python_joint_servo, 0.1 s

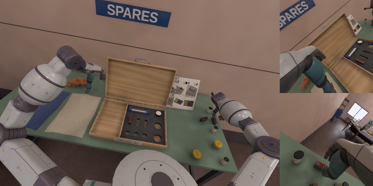R joints 145 50 -123 67 -108 88 -73, 873 -616 77, 0 0 -100, 0 -100 0, 37, tips 21 29 153, 30 87 155, 5 86 154. L joints 133 69 -57 105 91 -92 18, 680 378 382, 1 0 -100, -94 33 -1, 119, tips 21 14 152, 30 -130 154, 6 -130 154. Torso joints 278. Base. Camera 62 102 928, 74 0 -67, 11 -98 13
right.servo_j([2.537, 0.872, -2.145, 1.177, -1.878, 1.532, -1.280])
right.gripper.move(0.037)
right.move_thumb(0.021, 0.029, 0.153)
right.move_index(0.030, 0.087, 0.155)
right.move_middle(0.005, 0.086, 0.154)
left.servo_j([2.320, 1.196, -0.986, 1.837, 1.596, -1.605, 0.319])
left.gripper.move(0.119)
left.move_thumb(0.021, 0.014, 0.152)
left.move_index(0.030, -0.130, 0.154)
left.move_middle(0.006, -0.130, 0.154)
torso.move(0.278)
base.move(0.000, 0.000, 0.000)

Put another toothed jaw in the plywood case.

right.servo_j([2.517, 0.872, -2.144, 1.180, -1.884, 1.518, -1.266])
right.move_index(0.030, 0.087, 0.154)
left.move_thumb(0.022, 0.014, 0.152)
